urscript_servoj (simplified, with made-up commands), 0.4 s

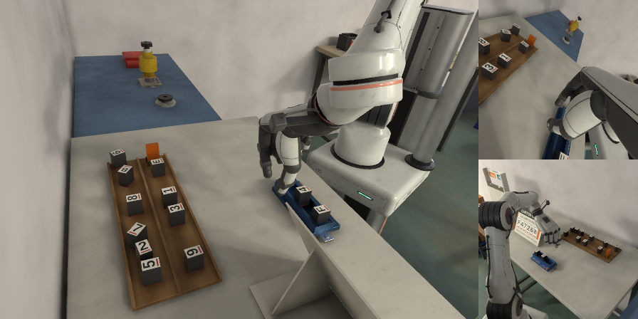R joints -18 16 95 -68 117 93, 536 29 941, -3 -2 -100, -35 -94 2, 19, tips 21 38 177, 22 95 178, 9 62 100, -14 56 91, -30 54 82. Torso joints 393. Base. Camera 966 332 1316, -61 -58 -54, -72 69 7
servoj([-0.3130, 0.2854, 1.6554, -1.1804, 2.0348, 1.6253])
rq_move(220)
set_thumb([0.021, 0.038, 0.177])
set_index([0.022, 0.095, 0.178])
set_middle([0.009, 0.062, 0.100])
set_ring([-0.014, 0.056, 0.091])
set_little([-0.030, 0.054, 0.082])
set_torso([0.393])
set_base([0.000, 0.000, 0.0000])

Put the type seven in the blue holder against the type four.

servoj([-0.2766, 0.2276, 1.7253, -1.1687, 1.6471, 1.6699])
rq_move(222)
set_thumb([0.021, 0.039, 0.177])
set_index([0.021, 0.094, 0.178])
set_middle([0.009, 0.062, 0.105])
set_ring([-0.014, 0.057, 0.093])
set_little([-0.030, 0.056, 0.085])
set_base([0.000, 0.000, 0.0001])
